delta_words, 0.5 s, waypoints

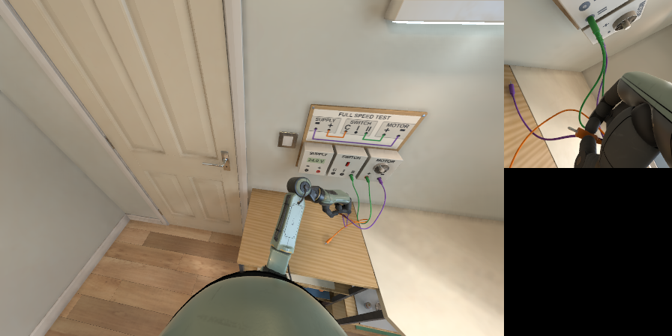R 379 652 376, 42 85 -32, 90 -34 27, 0, tips 23 44 128, 24 68 131, 8 54 76, -14 52 67. Base. Camera 854, 0 70 71, 100 0 0

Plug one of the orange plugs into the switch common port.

R left 3 up 38 away 39 tipaway 14 cw 12 tipright 34t501509496i502491496m500500501r500500500 B500500500
